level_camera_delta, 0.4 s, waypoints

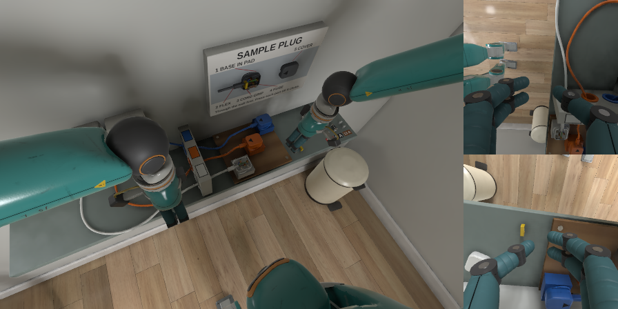R 232 572 358, -6 100 4, -81 -2 -58, 16, tips 0 -17 146, 12 16 146, -12 16 147. L -100 478 140, 1 100 -1, -40 1 92, 30, tips 0 24 146, 12 -23 146, -12 -23 146. Base. Camera 633, 4 88 48, 100 -5 0

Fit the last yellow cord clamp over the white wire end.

R523505513494523495499t500500500i500500500m500500500 L500501500500500500501t500500500i500500500m500500500 B500500500
